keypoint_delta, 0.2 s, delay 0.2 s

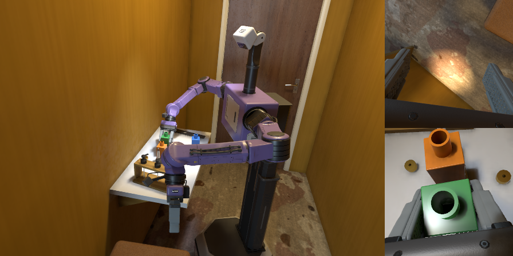R -128 759 1412, -15 70 -69, -98 0 21, 54. L -27 623 617, 2 89 -46, -8 46 88, 94. Base. Camera 879, 2 43 90, 100 -5 0

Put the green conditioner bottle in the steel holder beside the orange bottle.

R500521500489499501509499497 L500500500 B500500500
